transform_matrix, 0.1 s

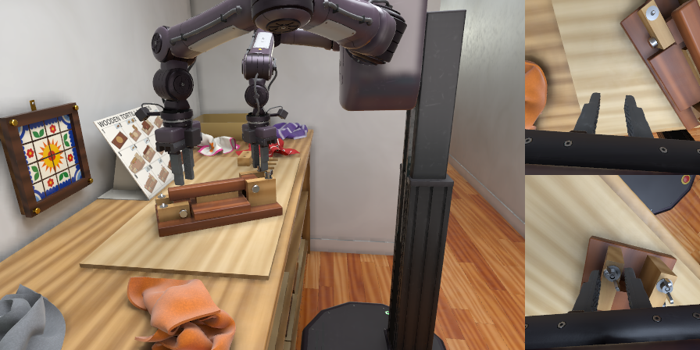R 369 48 949, 0 -1 -100, -73 69 0, 30. L 495 334 1010, 0 -1 -100, -23 -97 1, 31. Base. Camera 176 1091 1279, 17 -93 -32, -99 -16 -4
right matrix: -0.686 -0.728 0.001 0.369 -0.728 0.686 -0.006 0.048 0.003 -0.004 -1.000 0.949; gripper: 0.030
left matrix: 0.974 -0.228 -0.001 0.495 -0.228 -0.974 -0.005 0.334 0.000 0.005 -1.000 1.010; gripper: 0.031
base: 0.000 0.000 0.000

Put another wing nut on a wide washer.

right matrix: -0.686 -0.727 0.001 0.369 -0.727 0.686 -0.006 0.048 0.004 -0.005 -1.000 0.954
left matrix: 0.974 -0.228 -0.001 0.494 -0.228 -0.974 -0.005 0.334 0.000 0.005 -1.000 1.010
